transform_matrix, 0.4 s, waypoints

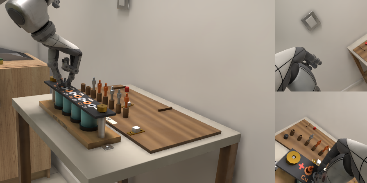R 473 -34 101, 1 1 -100, 100 -1 1, 1, tips 17 38 134, 17 63 135, 7 48 68, -11 46 60. L 540 342 305, 0 0 -100, -100 0 0, 104, tips 9 10 133, 25 -112 135, 6 -113 135, -11 -113 131. Base. Camera 111 -868 343, 58 76 -28, 81 -59 7
right matrix: 0.012 1.000 0.010 0.473 1.000 -0.012 0.006 -0.034 0.006 0.010 -1.000 0.101; gripper: 0.001; thumb: 0.017 0.038 0.134; index: 0.017 0.063 0.135; middle: 0.007 0.048 0.068; ring: -0.011 0.046 0.060
left matrix: 0.000 -1.000 -0.002 0.540 -1.000 0.000 -0.001 0.342 0.001 0.002 -1.000 0.305; gripper: 0.104; thumb: 0.009 0.010 0.133; index: 0.025 -0.112 0.135; middle: 0.006 -0.113 0.135; ring: -0.011 -0.113 0.131
base: 0.000 0.000 0.000

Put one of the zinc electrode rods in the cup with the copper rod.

right matrix: 0.013 1.000 0.011 0.472 1.000 -0.013 0.006 -0.034 0.006 0.011 -1.000 0.096; gripper: 0.003; thumb: 0.017 0.037 0.134; index: 0.017 0.064 0.135
left matrix: 0.000 -1.000 -0.001 0.540 -1.000 0.000 0.000 0.342 0.000 0.001 -1.000 0.305
base: 0.000 0.001 0.000
